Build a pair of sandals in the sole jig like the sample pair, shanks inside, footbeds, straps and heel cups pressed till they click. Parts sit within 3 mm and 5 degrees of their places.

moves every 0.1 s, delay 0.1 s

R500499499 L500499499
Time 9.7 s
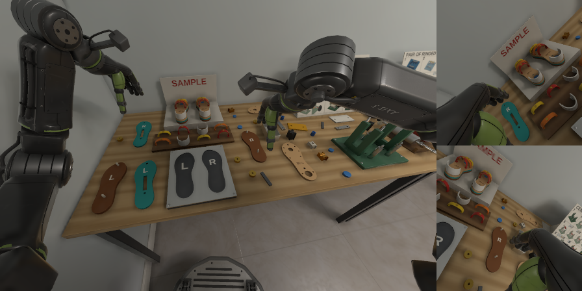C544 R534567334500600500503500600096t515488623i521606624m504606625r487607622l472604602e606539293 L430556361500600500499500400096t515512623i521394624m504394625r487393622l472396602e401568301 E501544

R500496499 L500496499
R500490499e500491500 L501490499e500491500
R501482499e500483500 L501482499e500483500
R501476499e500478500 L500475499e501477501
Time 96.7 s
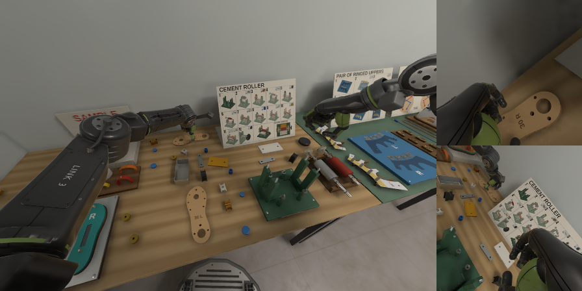C544 R577573339500600500437500578010t517529606i517565608m507544574r490540566l479539560e628556264 L464631404499600500524500403035t515487611i516419611m506457574r490460566l479461559e435559315 E501544

L499506499
L500501498
Le503498500
Lt501495496i501505496
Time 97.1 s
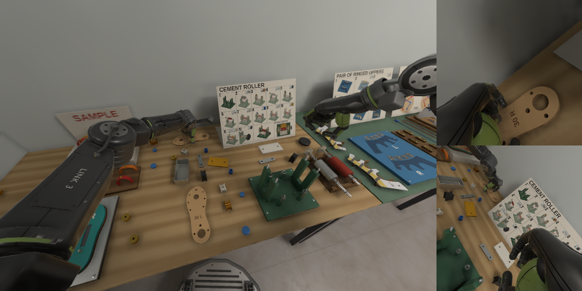C544 R577573339500600500437500578010t517529606i517565608m507544574r490540566l479539560e628556263 L464635404499600500524500403035t515487611i516419611m506457574r490460566l479461559e436562315 E501544

hold
Li500505497
Lt499498500i500503500
Lt499497501i500506500m500500498r500500498l500500499
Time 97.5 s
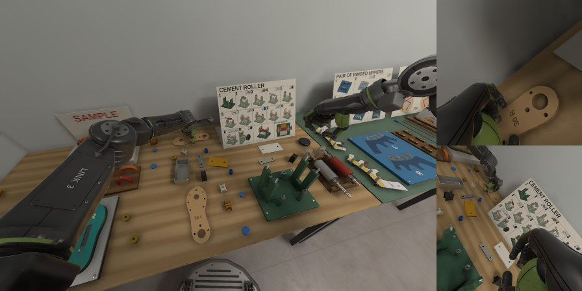C544 R577574339500600500437500578010t517529606i517565608m507544574r490540566l479539560e628556263 L464635404499600500524500403030t517484608i516421608m506457574r490460566l479461559e436561315 E501544

L499498499t499494499i501507498m500500497r500500497l500499498
L499497499t500493498i501507497m500500497
L499496499t500492498i501508497m500500497r500500497l501499498
L499493499t500491497m500500497r500499498l501500498
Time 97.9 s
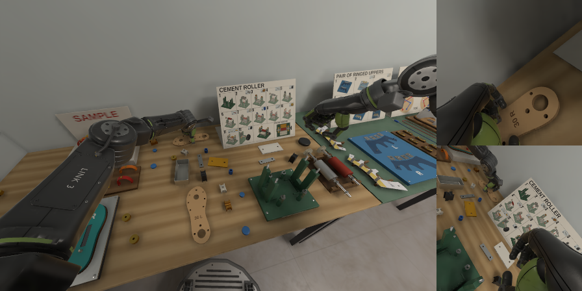C544 R577573339500600500437500578010t517529606i517565608m507544574r490540566l479539560e628556263 L464635404499600500524500403031t516485608i516422608m506456572r490460564l478460558e436561315 E501544

L498484498i501509497r500499498
L497473496500501499500t500490497i501510497
L492464486500504499500
L485465474500509500500t500490497i502512496m500500499r500500499l500499499e458466490
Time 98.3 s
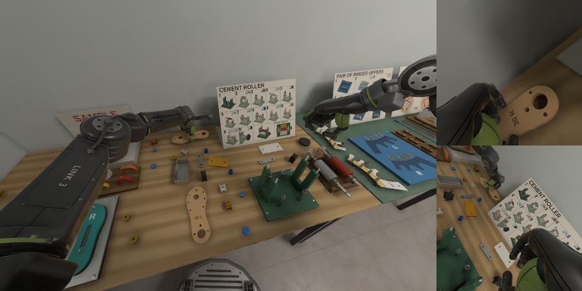C544 R577574339500600500437500578010t517529606i517565608m507544574r490540566l479539560e628556263 L463629403500600500523500403030t517484608i516421608m506456569r490459561l479460556e433557315 E501544

L478476463500513500500e449470483
L475490456499516500500t499488497i502514496m500500498r500499498l500499499e446481477
L474498452499518500500e447489473
L475500452499518499500t499487496i502515495l500500499e450492469
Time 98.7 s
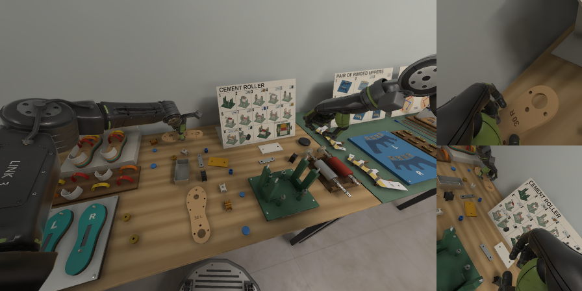C544 R577573339500600500437500578010t517529606i517565608m507544574r490540566l479539560e628556263 L456618389499600501506501400030t517484608i516421608m506456568r490459560l479459555e411544308 E501544

L474500452499518499500
L474500453499517500500t500486496i503516495m500499499r499500499l500500499
L474501452499517500500e457508459
L475500453499518500500t500484495i503517494l500500499e460512456
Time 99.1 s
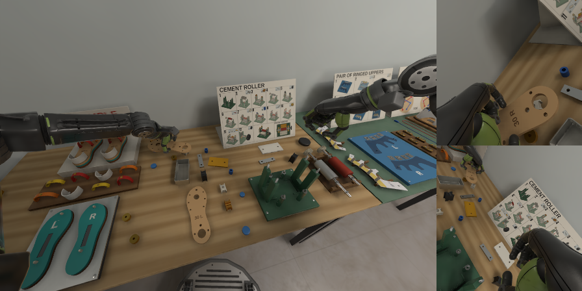C544 R577573340500600500437500578010t517529606i517565608m507544574r490540566l479539560e629556264 L445618369500600501479501402030t517484608i516421608m506456567r490458559l478459554e391542293 E501544

L474500453499518500500e466509455
L475500453499518499500t500483495i502519493m500500499r500499499e469511451
L475500453499518499500e472516448
L474500453499518500500t500482494i503520493m500500498r500499499l501499499e478517449
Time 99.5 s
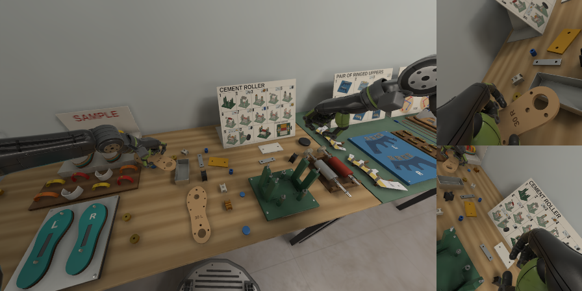C544 R577573340500600500437500578010t517529606i517565608m507544574r490540566l479539560e629556264 L434618349500600500455500411030t517483608i516421608m506455566r490458558l478459553e375547273 E501544

L474500453499518500500e483514448
L474501452500518500500t500480493i504521492r500500499
L475500453500517500500
R500499499 L474500453499518500500
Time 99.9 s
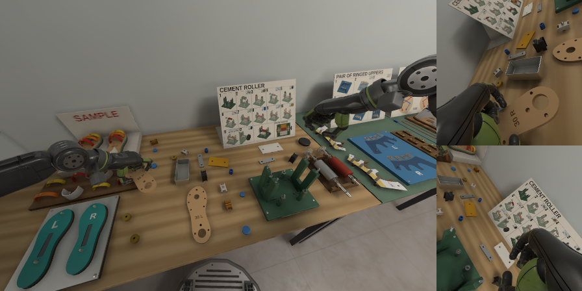C544 R577573340500600500437500578010t517529606i517565608m507544574r490540566l479539560e629556264 L423619329500600501433501426030t517483608i517421608m506455564r490457557l479458552e367554250 E501544

L474500453499518500500
L474500453499518500500e504517454
L475500453499518500500t500479492i502522491m500499499r500499499l500500499e507519456
L475500453499518500500
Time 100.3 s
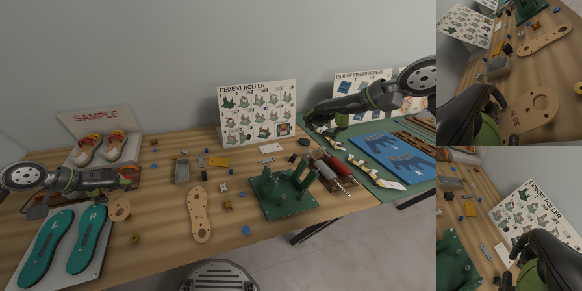C544 R577573340500600500437500578010t517529606i517565608m507544574r490540566l479539560e629556264 L412619309500600501416500446030t516483609i517421608m506455564r490457557l479458552e367561228 E501544

L474500453499518500500
L476501456499517500500
L483507469499512500500
L490512484498506500500
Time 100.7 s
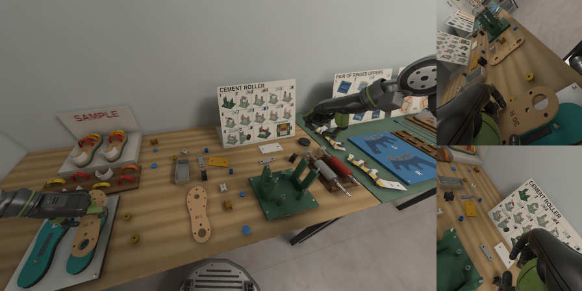C544 R577573340500600500437500578010t517529606i517565608m507544574r490540566l479539560e629556265 L402619289500600501405501470031t516483609i516421608m506454563r490457556l478458551e371567211 E501544

L496509494
L499503499
hold
hold
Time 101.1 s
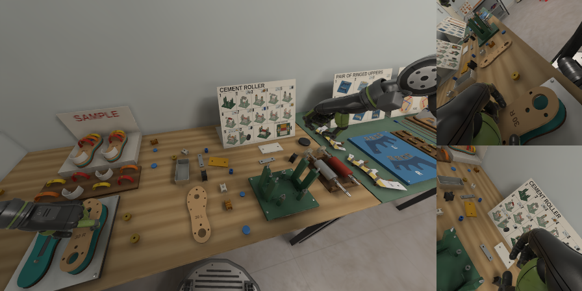C544 R577573340500600500437500578010t517529606i517565608m507544574r490540566l479539560e629556264 L399623285500600500403500475031t516483609i516421608m506454563r490457556l478458551e372567209 E501544

L500503499499502502500e499501503
L499507498498503503500e498500506
L499507499498502502500e498499504
L500506500e499499502
